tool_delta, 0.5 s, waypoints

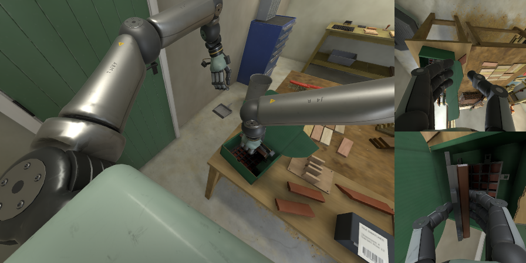R 271 528 354, 37 88 29, -71 47 -53, 25, tips 0 -22 145, 23 20 147, 0 20 147, -23 20 147. L 140 360 594, 39 91 -11, 60 -16 79, 27, tips 0 23 145, 23 -21 147, 0 -21 147, -23 -21 147. Base. Camera 670, 0 78 63, 100 0 0

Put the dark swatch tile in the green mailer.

R500523522492500500519t500489500i500511499m500511499r500510499 L500500500500500500501t500501500i500499500m500499500r500499500 B500500500
